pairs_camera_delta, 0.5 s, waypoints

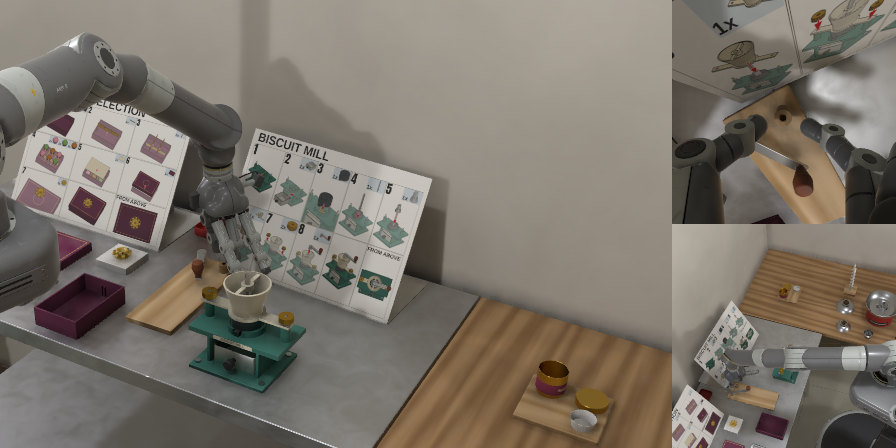R -234 55 2028, 0 86 51, 55 42 -72, 35, tips 0 -30 176, 30 123 159, 0 28 178, -30 123 158. Base. Camera 1084, 6 -88 -47

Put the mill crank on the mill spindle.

position x=-2 y=+25 z=+13 rotation rx=+0.3 ry=+0.8 rz=+0.4 grip=-11 thumb thumb_x=+0 thumb_y=+5 thumb_z=+0 index index_x=+0 index_y=+2 index_z=-2 middle middle_x=+0 middle_y=-6 middle_z=+0 ring ring_x=+0 ring_y=+1 ring_z=-1 | base forward=+0 left=+0 turn_left=+0.0
